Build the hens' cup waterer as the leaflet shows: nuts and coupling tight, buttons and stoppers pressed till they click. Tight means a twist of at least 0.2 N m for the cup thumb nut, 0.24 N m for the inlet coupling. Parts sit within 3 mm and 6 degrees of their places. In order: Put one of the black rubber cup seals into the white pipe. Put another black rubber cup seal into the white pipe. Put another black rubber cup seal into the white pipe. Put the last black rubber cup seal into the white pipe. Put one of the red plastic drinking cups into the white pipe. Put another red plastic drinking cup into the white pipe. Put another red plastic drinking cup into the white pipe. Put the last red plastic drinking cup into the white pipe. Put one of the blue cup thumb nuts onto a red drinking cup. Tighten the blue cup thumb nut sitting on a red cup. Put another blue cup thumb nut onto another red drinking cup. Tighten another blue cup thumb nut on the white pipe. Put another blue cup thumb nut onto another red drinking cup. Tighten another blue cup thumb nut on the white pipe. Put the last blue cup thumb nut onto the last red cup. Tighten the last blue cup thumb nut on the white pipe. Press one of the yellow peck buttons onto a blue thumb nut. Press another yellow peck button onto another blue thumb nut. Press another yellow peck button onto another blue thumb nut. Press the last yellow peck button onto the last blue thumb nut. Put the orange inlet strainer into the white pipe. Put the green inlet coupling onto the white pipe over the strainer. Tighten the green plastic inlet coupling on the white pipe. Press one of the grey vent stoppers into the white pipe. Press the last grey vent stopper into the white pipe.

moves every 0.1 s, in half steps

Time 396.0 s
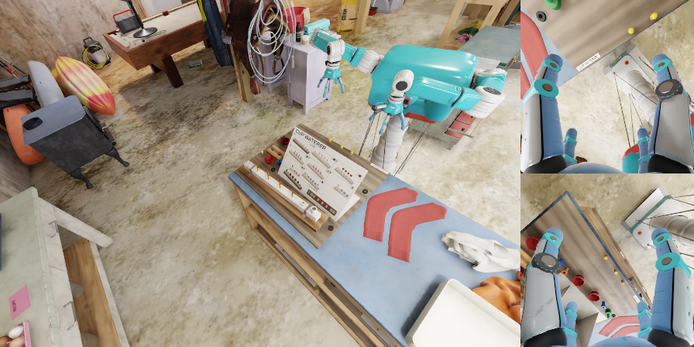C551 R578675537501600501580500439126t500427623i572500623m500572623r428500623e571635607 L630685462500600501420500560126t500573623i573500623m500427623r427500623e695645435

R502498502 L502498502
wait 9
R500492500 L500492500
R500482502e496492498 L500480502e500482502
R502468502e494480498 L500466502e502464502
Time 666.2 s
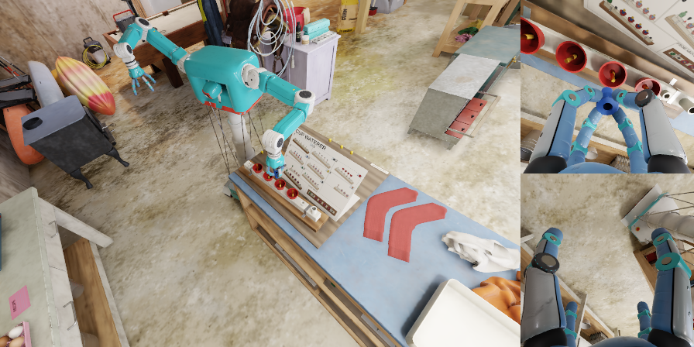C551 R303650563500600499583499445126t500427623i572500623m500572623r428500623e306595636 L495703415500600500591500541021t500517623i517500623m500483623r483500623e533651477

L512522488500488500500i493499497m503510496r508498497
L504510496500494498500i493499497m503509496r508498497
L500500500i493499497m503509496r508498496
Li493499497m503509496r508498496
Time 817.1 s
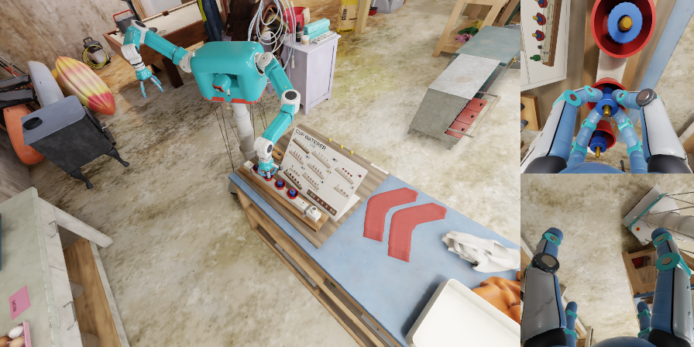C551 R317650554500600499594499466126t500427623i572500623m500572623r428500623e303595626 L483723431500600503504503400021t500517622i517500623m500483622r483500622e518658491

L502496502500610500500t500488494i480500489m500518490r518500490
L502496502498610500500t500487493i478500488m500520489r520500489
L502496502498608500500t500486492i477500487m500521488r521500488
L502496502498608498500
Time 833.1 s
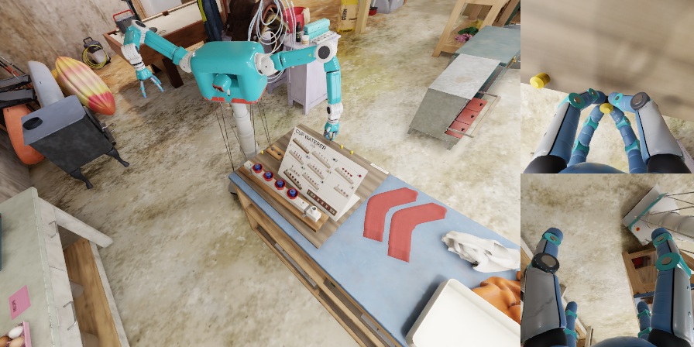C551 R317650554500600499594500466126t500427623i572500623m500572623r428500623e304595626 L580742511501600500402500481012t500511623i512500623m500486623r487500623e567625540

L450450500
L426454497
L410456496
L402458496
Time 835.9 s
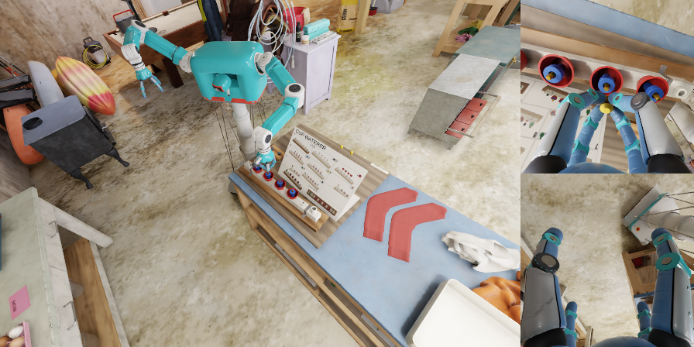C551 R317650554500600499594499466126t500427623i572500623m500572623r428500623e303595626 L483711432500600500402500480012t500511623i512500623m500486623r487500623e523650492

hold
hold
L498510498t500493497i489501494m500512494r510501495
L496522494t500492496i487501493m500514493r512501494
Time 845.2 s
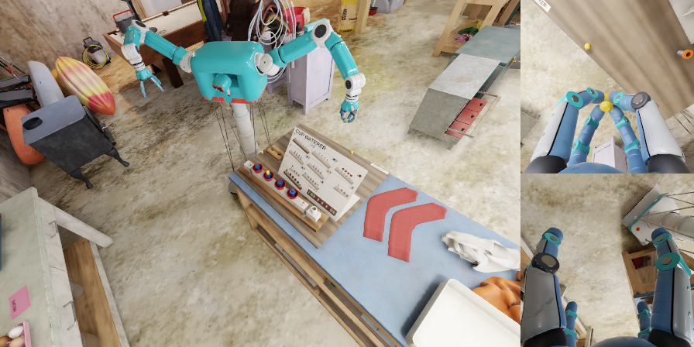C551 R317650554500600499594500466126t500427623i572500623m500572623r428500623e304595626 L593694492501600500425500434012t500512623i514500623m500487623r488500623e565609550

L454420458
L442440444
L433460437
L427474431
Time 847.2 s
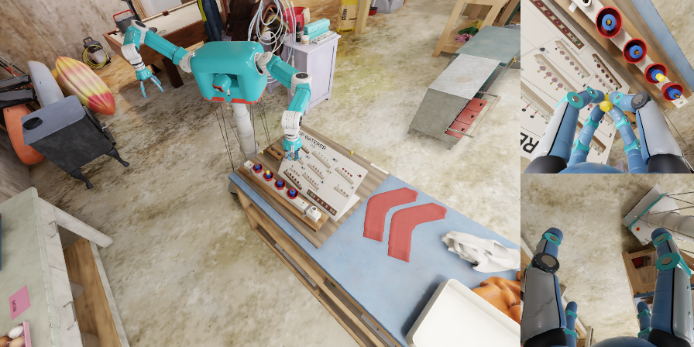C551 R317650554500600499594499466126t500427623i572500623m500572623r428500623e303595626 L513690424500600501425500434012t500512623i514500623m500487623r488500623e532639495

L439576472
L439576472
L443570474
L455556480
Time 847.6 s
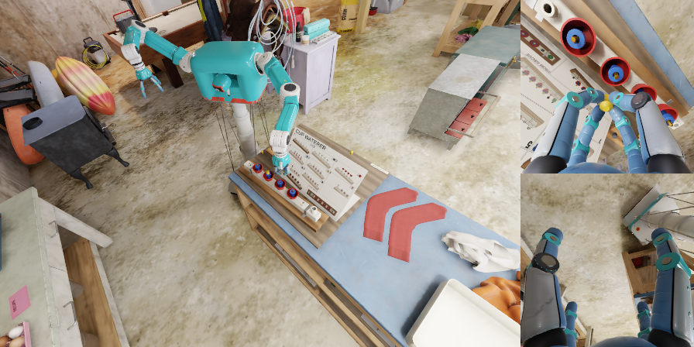C551 R317650554500600499594499466126t500427623i572500623m500572623r428500623e303595626 L500707418500600501425501434012t500512623i514500623m500487623r488500623e517647489

L469538485m499506498
L484518493m499506498
Li496499498m499506497
hold
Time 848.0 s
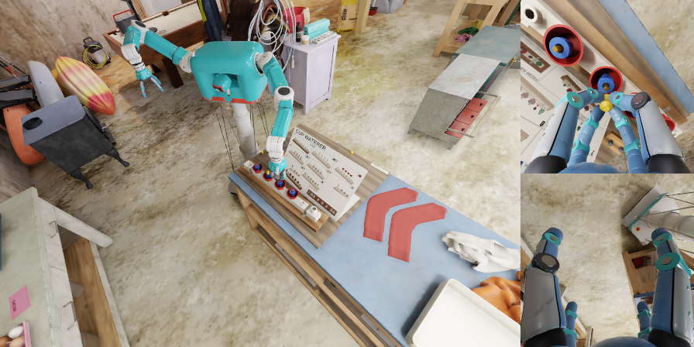C551 R317650554500600499594499466126t500427623i572500623m500572623r428500623e303595626 L497711417500600500425500434012t500512623i514500623m500487623r488500623e510650487

hold
L502512498t500495497i494499497m499508496r505499497
L502524496t500493496i492499496m499509495r507499496
L500526498i491499496m498510495r507499496
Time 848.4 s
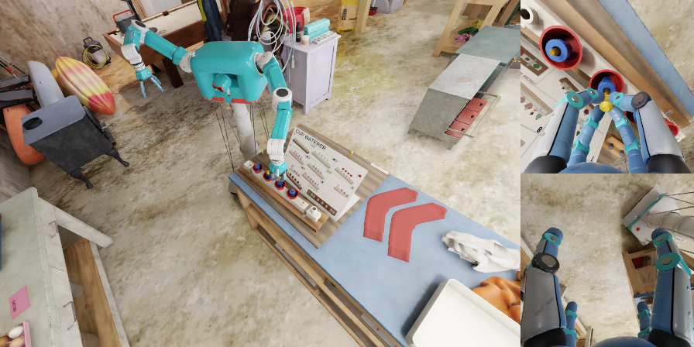C551 R317650554500600499594499466126t500427623i572500623m500572623r428500623e303595626 L497714416500600500425500434012t500512623i514500623m500487623r488500622e508651487

L500520500i492499496m499510495
L500516500i492499496m499510495r507499497
L500512500i492499496m498510495r507499497
L500508502i492499496m498510495r507499497
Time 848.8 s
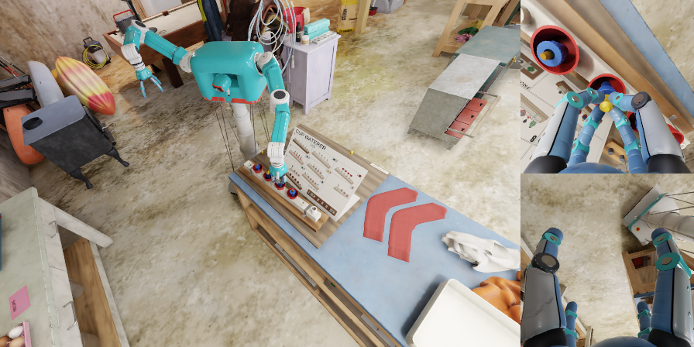C551 R317650554500600499594499466126t500427623i572500623m500572623r428500623e303595626 L497718416500600500425500434011t500512623i514500623m500487623r488500622e504653487

L502508502i492499497m498510496r507499497
L502508502i491499496m498510495r508499496
L502512502t500492496i490499496m498512495r509499496
Lt500491495i489499494m498513493r510499495
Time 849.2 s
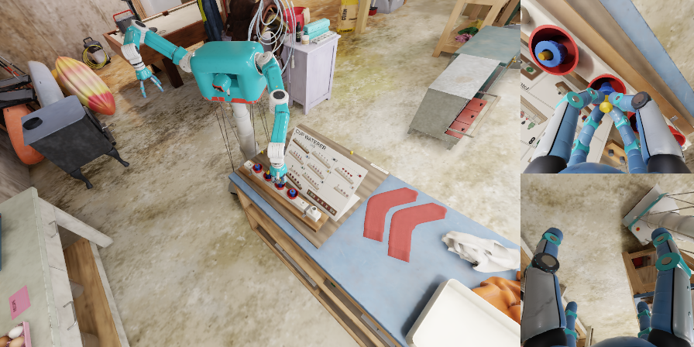C551 R317650555500600499594499466126t500427623i572500623m500572623r428500623e303595626 L497719416500600500425500434011t500512622i513500623m500487623r489500622e504653487

Li488499494m498514493r510499495
L502500502i488499494m498513493r511499495
L502494502i489499495m498513494r511499495
L502492502i489499494m498513493r511499494
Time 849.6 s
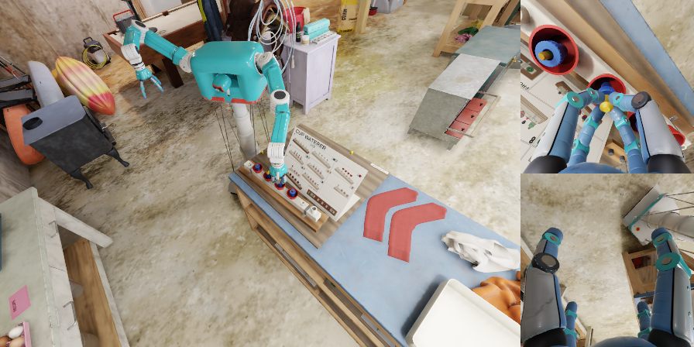C551 R317650554500600500594499466126t500427623i572500623m500572623r428500623e303595626 L497719416500600500424500434011t500512622i513500623m500487623r489500622e505653487

Li489499494m498513493r511499494
Li488499494m498513493r511499494
Li488499494m498513493r511499494
Lt500493496i491499496m498510495r508499496
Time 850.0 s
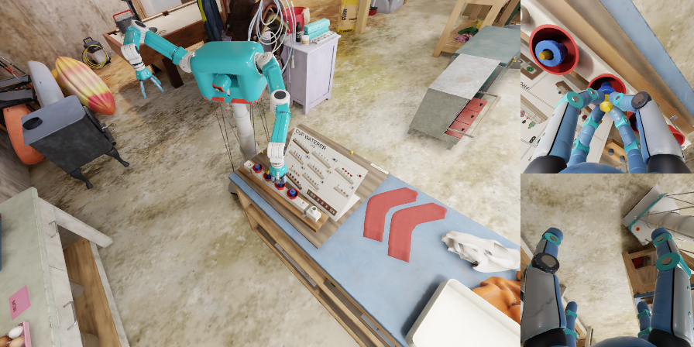C551 R317650554500600500594499466126t500427623i572500623m500572623r428500623e303595626 L497719416500600500425500434011t500512623i513500623m500487623r489500622e505653487

L502494502500498500500t500498499i497500499m499504499r503500499
Lt500501500i501500500m500499500r499500500
Lt500502500i502500500m500498500r498500500
L500492500t500503500i503500500m500497500r497500500
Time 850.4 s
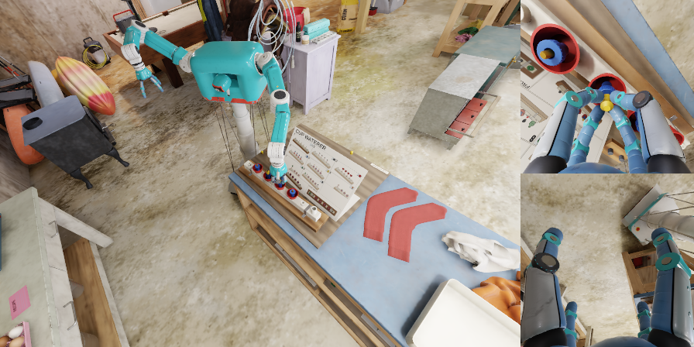C551 R317650554500600499594499466126t500427623i572500623m500572623r428500623e303595626 L498718416500600500425500434015t500514623i515500623m500486623r486500623e505653487

L500472502t500504500i504500500m500496500r496500500
L498450504t500505500i504500500m500495500r494500500
L497432514500498500500i504500500
L489424530500496500500m500497500
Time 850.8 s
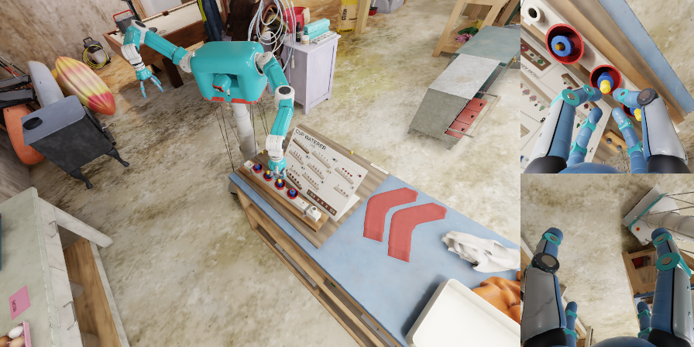C551 R317650554500600500594499466126t500427623i572500623m500572623r428500623e303595626 L497707418501600500426500433025t500519623i519500623m500481623r481500623e511649487

L482444551500492500500
L475474569500490500500t500501500
L467498581500490502500
L464514590502490502500
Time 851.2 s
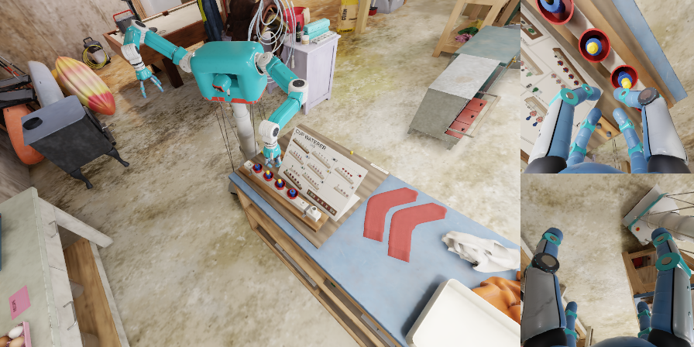C551 R317650554500600500594499466126t500427623i572500623m500572623r428500623e303595626 L491703433500600499431500428027t500520623i520500623m500480623r480500623e528646493

L462522594502488500500
L462522594502488500500
L462522594502488500500
L462522592500488502500
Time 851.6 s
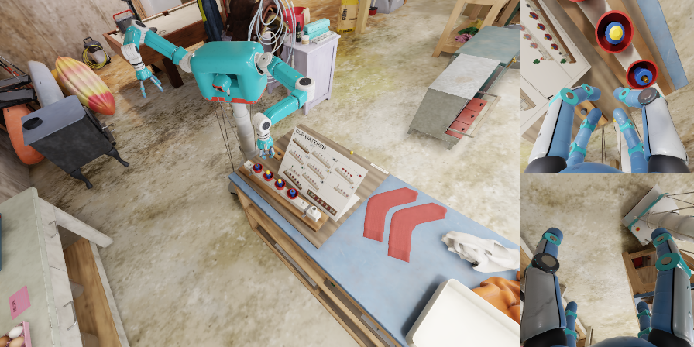C551 R317650554500600500594500466126t500427623i572500623m500572623r428500623e304595626 L482708453501600500438500422027t500520623i520500623m500480623r480500623e537648498

L462522592500490502500
L464524592502490500500
L466528591502488500500
L468534591500488500500
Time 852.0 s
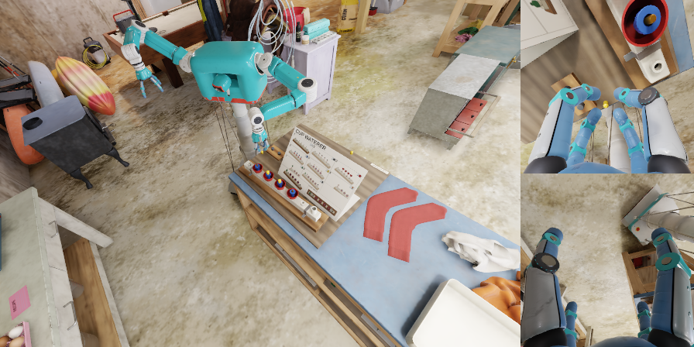C551 R317650554500600500594500466126t500427623i572500623m500572623r428500623e304595626 L474714473500600500445500417027t500520623i520500623m500480623r480500623e540650501

L476544587500488500500
L483554581502488500500
L491562574502490500500
L497566568
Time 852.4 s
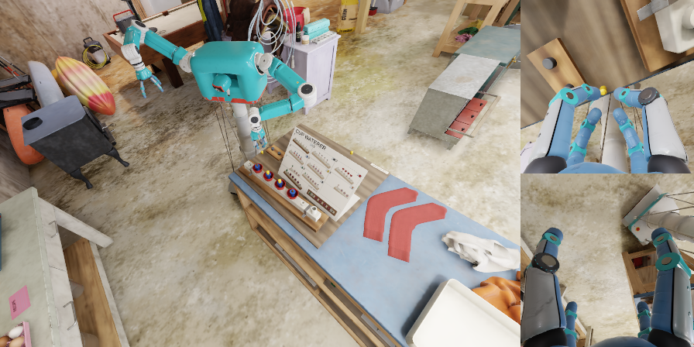C551 R317650554500600499594499466126t500427623i572500623m500572623r428500623e303595626 L471727491501600500451500413027t500520623i520500623m500480623r480500623e540658502

L500558554500498500500
L500542538
L501522520
L500506508
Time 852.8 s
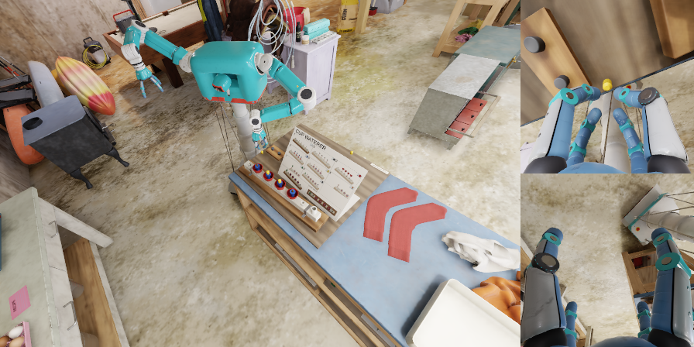C551 R317650554500600499594499466126t500427623i572500623m500572623r428500623e303595626 L471735498501600500452500412027t500520623i520500623m500480623r480500623e541665505

hold
hold
L502514500
L502530500t500499500
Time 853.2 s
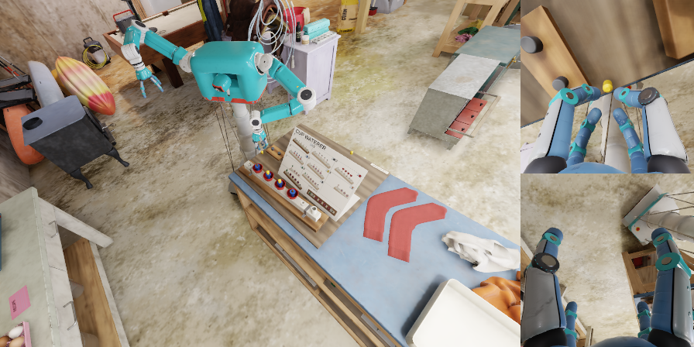C551 R317650554500600499594499466126t500427623i572500623m500572623r428500623e303595626 L471737498501600500452501412027t500520623i520500623m500480623r480500623e541665505

L500538500
L500540498
L500538500
L500530502
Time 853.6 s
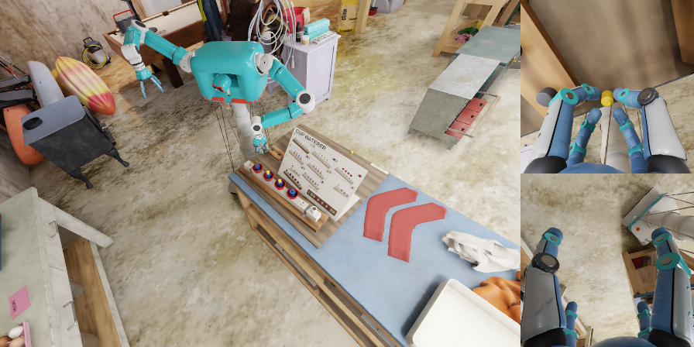C551 R317650554500600499594499466126t500427623i572500623m500572623r428500623e303595626 L471746498501600500452501412026t500519623i520500623m500480623r480500623e539671506

L502516500
hold
hold
L500498502
Lt500496500i496500500m500504500r504500500
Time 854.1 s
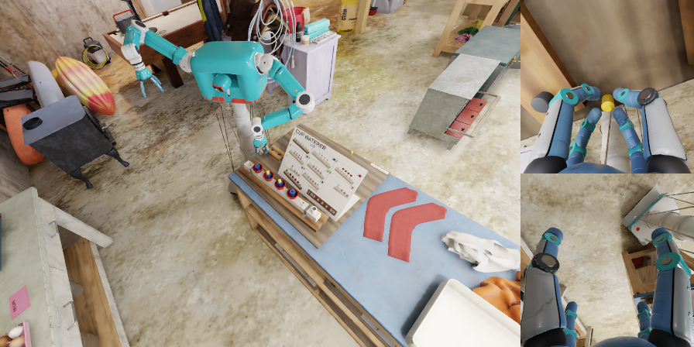C551 R317650554500600499594499466126t500427623i572500623m500572623r428500623e303595626 L471748498501600500452501412026t500519623i520500623m500480623r480500623e539672507

Lt500495500i489500500m500510500r510500500
Li490500500r510500500
Lt500495500i494500500m500505500r506500500
Lt500495500i499500499m500504499r501500499
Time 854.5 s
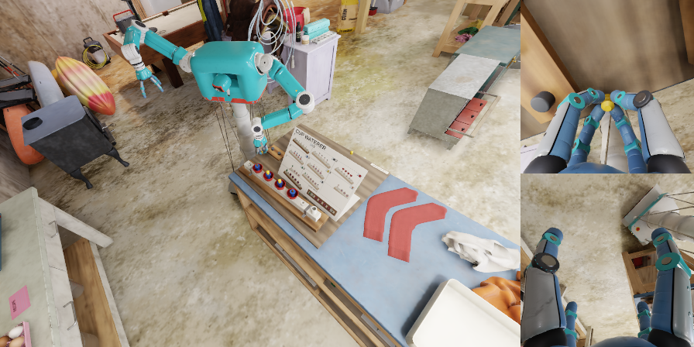C551 R317650554500600499594499466126t500427623i572500623m500572623r428500623e303595626 L471748498501600500452501412014t500514623i513500624m500487624r487500624e539672507

Lt500499499i496500498r504500498
Lt500496497i490500495m500509495r510500495
Lm500509496
Li491500496m500508496r509500496
Lm500507497
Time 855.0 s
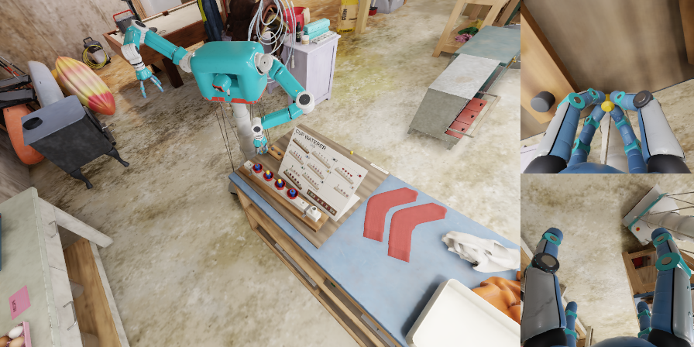C551 R317650554500600499594499466126t500427623i572500623m500572623r428500623e303595626 L471748498501600500452501412012t500514623i512500623m500488623r487500623e539672507

L500492500
L500472500
L500444500
L500418494e512454488
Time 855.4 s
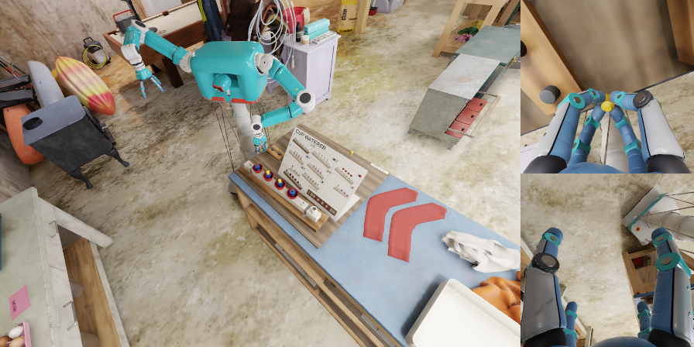C551 R317650554500600499594499466126t500427623i572500623m500572623r428500623e303595626 L471742498501600500452500412012t500514623i512500623m500488623r487500623e540669506

L499402484e511440484
L498406462500500500500
L497416438
L497436420
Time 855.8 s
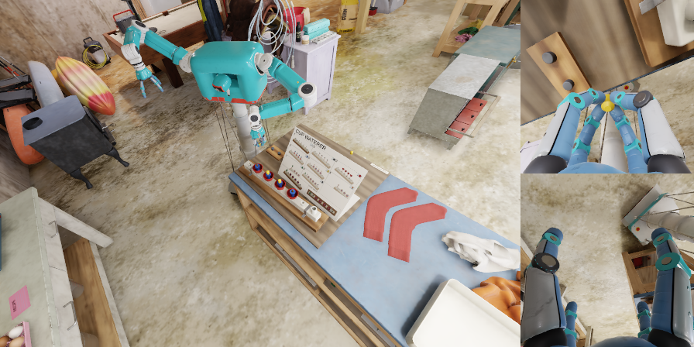C551 R317650554500600499594499466126t500427623i572500623m500572623r428500623e304595626 L471722489500600500452500412012t500514623i512500623m500488623r487500623e540657502

L496454406
L494466398
L494472396
L494476398
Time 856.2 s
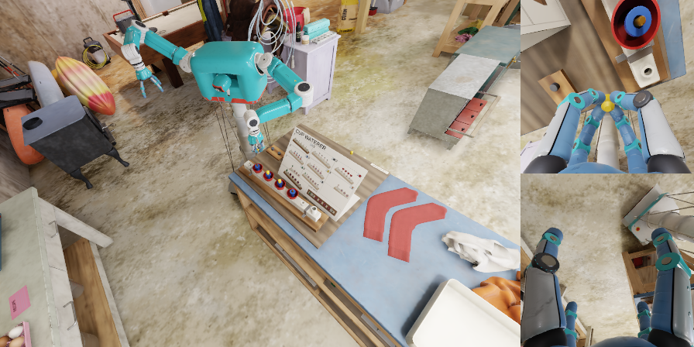C551 R317650554500600499594500466126t500427623i572500623m500572623r428500623e303595626 L469714467500600500452501412012t500514623i512500623m500488623r487500623e534653497

L496478402
L497482420
L498486444
L499490472
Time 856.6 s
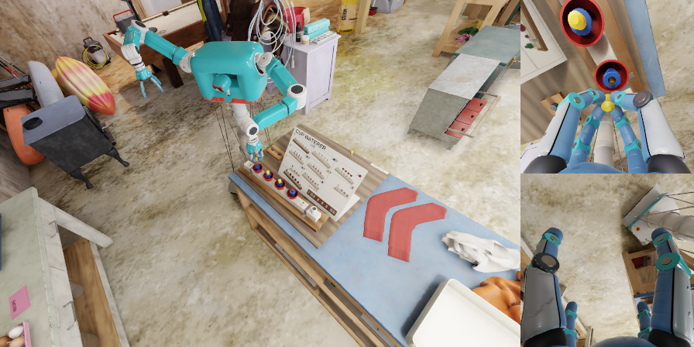C551 R317650554500600499594499466126t500427623i572500623m500572623r428500623e303595626 L468711449500600501452501412012t500514623i512500623m500488623r487500623e525653493

hold
hold
L502498502
L502500500t500495497i490500495m500509495r510500495
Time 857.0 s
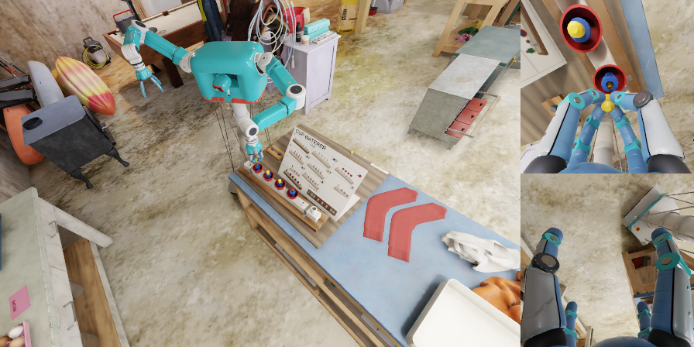C551 R317650554500600499594499466126t500427623i572500623m500572623r428500623e303595626 L468711448501600500452500412012t500514623i512500623m500488623r487500623e525652492

L500510496t500492496i486500493m500513493r514500493
L498522492m500514493
L498524494i486500493
L498520498t500492496m500513493r514500493
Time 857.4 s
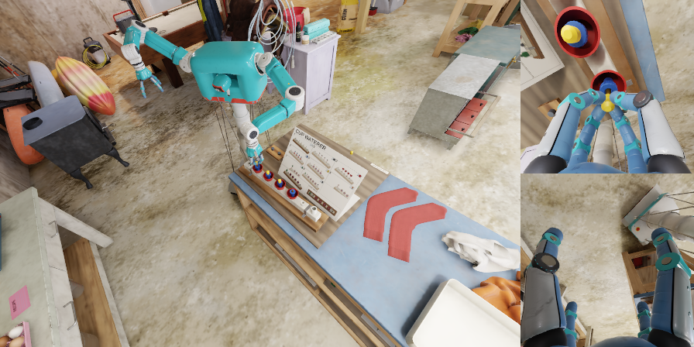C551 R317650554500600499594499466126t500427623i572500623m500572623r428500623e303595626 L468715447501600500452500412011t500513622i512500623m500489623r488500623e523654492

L500516500
L500514502
L500512500
L500510500
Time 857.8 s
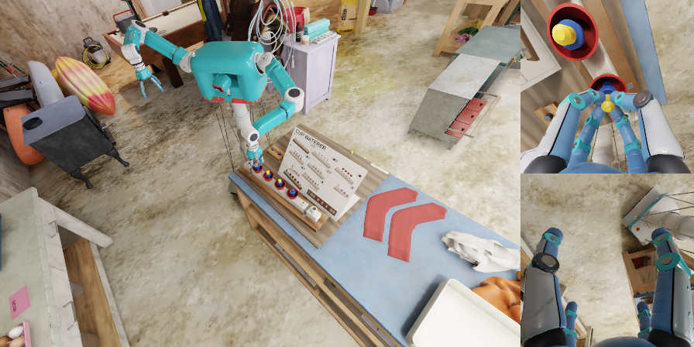C551 R317650554500600499594499466126t500427623i572500623m500572623r428500623e303595626 L468718446501600500452500412011t500513622i512500623m500489623r488500623e523656492

L502510502
L502514500
hold
hold
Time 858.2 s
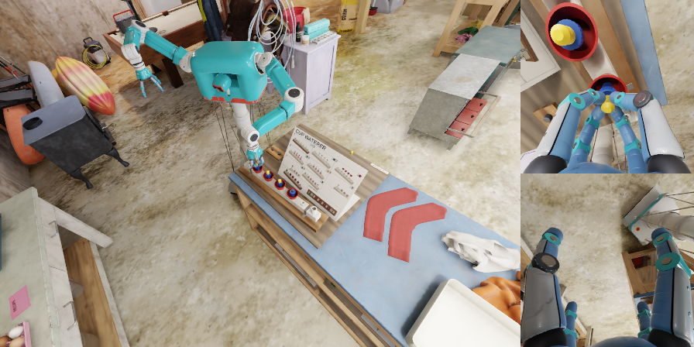C551 R317650555500600499594499466126t500427623i572500623m500572623r428500623e303595626 L468719447500600500452500412011t500513622i512500623m500489623r488500623e523656492

L502502500
L502494500
L500494500
hold
hold
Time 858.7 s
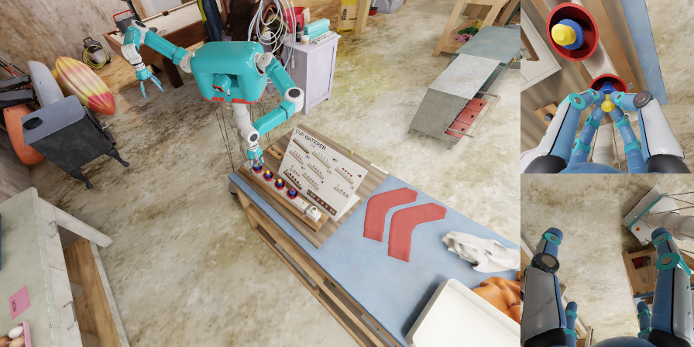C551 R317650554500600499594499466126t500427623i572500623m500572623r428500623e303595626 L468718447501600500452500412011t500513622i512500623m500489623r488500623e523656492

Lt500496498i493500497m500507497r507500497
Lt500499500i499500500m500501500r501500500
Lt500502500i501500500m500499500r499500500
L502494500t500503500i503500500m500497500r497500500
L502474502t500504499i504500499m500496499r496500499
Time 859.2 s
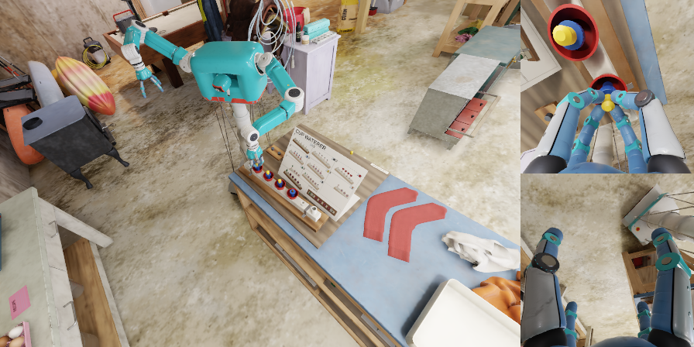C551 R317650554500600499594499466126t500427623i572500623m500572623r428500623e303595626 L468718446501600500452500412016t500516623i514500624m500486623r485500624e523656492

L502452504t500505500i507500499m500493499r493500499
L505434516500504500500t500503501m500494500
L509430532500510502500t500502501r496500500
L518454555500514500500
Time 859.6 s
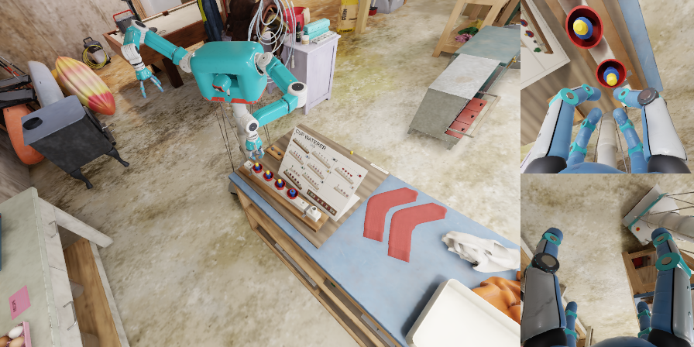C551 R317650554500600499594499466126t500427623i572500623m500572623r428500623e304595626 L469704451500600499448499415026t500520623i520500623m500481623r479500623e527650493

L527484575502516500500
L532508587502518500500
L532520593500518500500
L528530591500518500500
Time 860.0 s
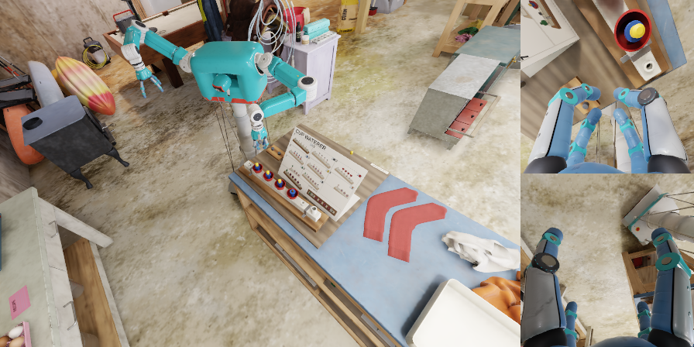C551 R317650554500600500594499466126t500427623i572500623m500572623r428500623e304595626 L476707470500600499437500423026t500520623i521500623m500480623r479500623e540648500

L526538587502518500500
L521550583502518500500
L515558579500518500500
L509564570500518500500e515522517
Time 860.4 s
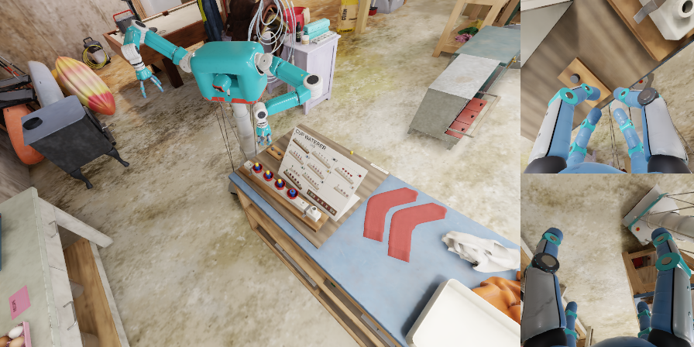C551 R317650554500600500594500466126t500427623i572500623m500572623r428500623e304595626 L480719488500600500426500432026t500520623i521500623m500480623r479500623e548650507

L504566560500516500500e506528512
L502556548500512500500e504530510
L501540532e502522506
L501520516500502500500
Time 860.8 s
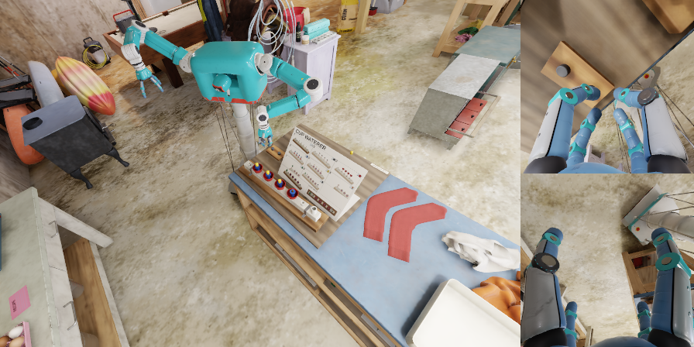C551 R317650554500600499594500466126t500427623i572500623m500572623r428500623e304595626 L481730497500600500422500438026t500520623i521500623m500480623r479500623e549656509

L500504506
hold
hold
B499500499
B497500496
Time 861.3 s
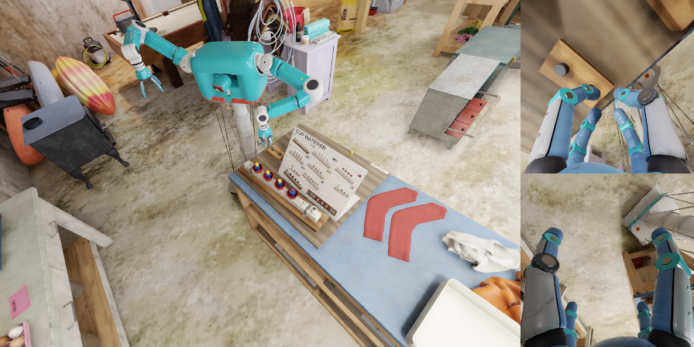C551 R317650554500600499594499466126t500427623i572500623m500572623r428500623e304595626 L481730497500600500422500438026t500520623i521500623m500480623r479500623e549656509

B494500490
B490500484
B487500479
B483499474
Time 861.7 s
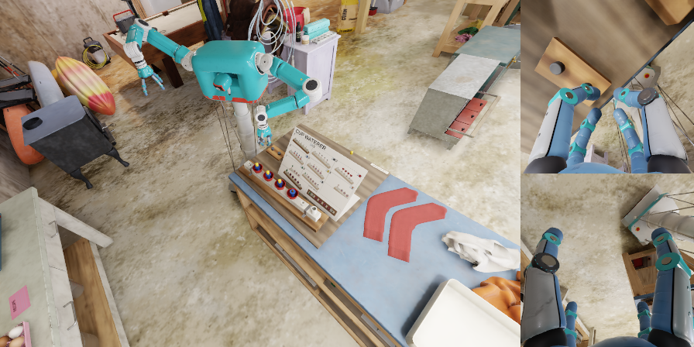C551 R318650562500600500593500462126t500427623i572500623m500572623r428500623e307595635 L479730499500600500419500441026t500520623i521500623m500480623r479500623e548656509

R500498504 B480499469
B477498462
B473498456
L500498502 B470497447
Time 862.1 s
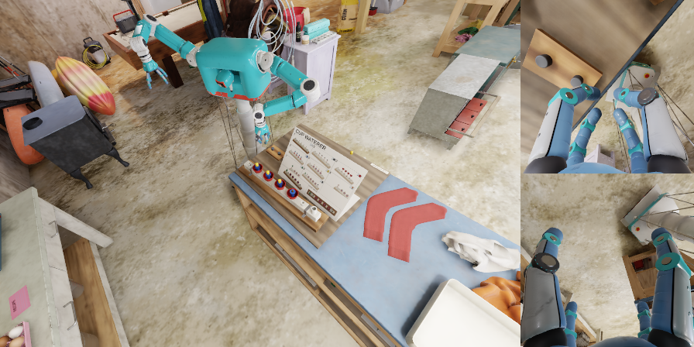C551 R319650578500600499590499456126t500427623i572500623m500572623r428500623e315596654 L476730504500600500416500446026t500520623i521500623m500480623r479500623e545656509

R502496504 B468497439
L500498500 B465497429
B462497421
R500498502 B459497415
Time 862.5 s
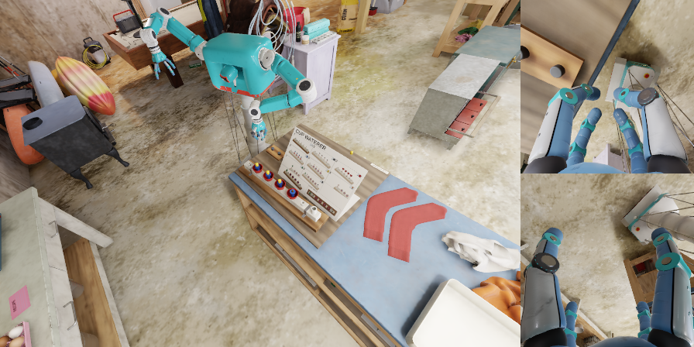C551 R326650609500600499583499444126t500427623i572500623m500572623r428500623e330596681 L470730514500600500409500459026t500520623i521500623m500480623r479500623e540656509

L500498502 B456497409
B453497405
R500496502 B451496402
B449496397
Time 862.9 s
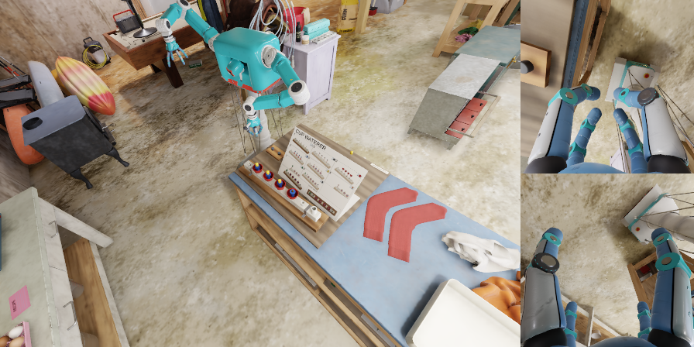C551 R339650646500600499571499429126t500427623i572500623m500572623r428500623e357596717 L463730525500600500403500477026t500520623i521500623m500480623r479500623e530656507

R502498502 L500496500500502500500 B448495396
B446495393
R502498500500502500500 L500498500 B444494391
B443494389
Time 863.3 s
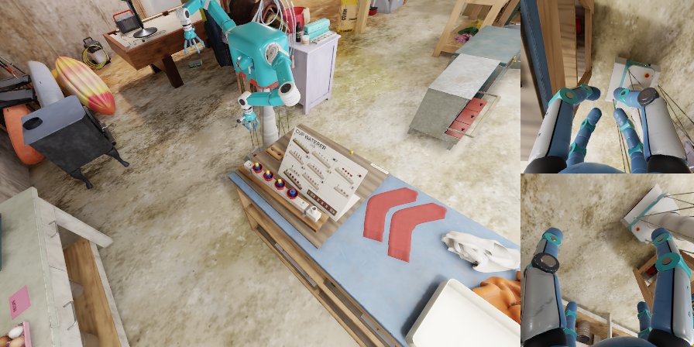C551 R364650686500600499552499415126t500427623i572500623m500572623r428500623e397596751 L456730540500600500400500501026t500520623i521500623m500480623r479500623e517656507

R504496500 B443492388
B442492385
B442492383
B443491383
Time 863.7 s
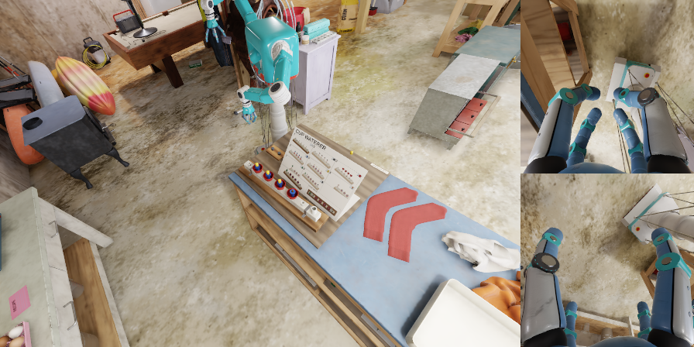C551 R400650723500600499529499404126t500427623i572500623m500572623r428500623e449596777 L453730558500600500403500525026t500520623i521500623m500480623r479500623e504656511

B444490386
B444490383
B444491380
B445490383
